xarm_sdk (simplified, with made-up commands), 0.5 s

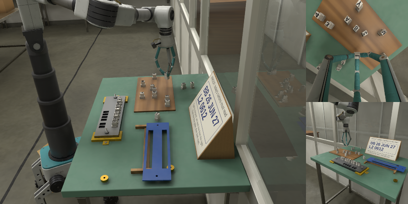R 575 -348 85, 1 -1 -100, 19 98 -1, 12, tips 0 -14 199, 13 8 199, -6 4 196. Base. Camera 8 -1524 680, 33 80 -50, 91 -40 -5
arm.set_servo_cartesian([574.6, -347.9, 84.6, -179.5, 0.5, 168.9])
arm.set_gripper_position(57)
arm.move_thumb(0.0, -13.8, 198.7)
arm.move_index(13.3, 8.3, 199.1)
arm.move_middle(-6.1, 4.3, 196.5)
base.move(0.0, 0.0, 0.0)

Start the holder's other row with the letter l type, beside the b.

arm.set_servo_cartesian([426.8, -422.5, 84.4, -178.9, -0.4, 186.5])
arm.set_gripper_position(0)
arm.move_thumb(0.0, -5.5, 195.5)
arm.move_index(4.1, -3.7, 193.9)
arm.move_middle(-2.7, 3.0, 195.3)
base.move(0.0, 0.2, 0.0)
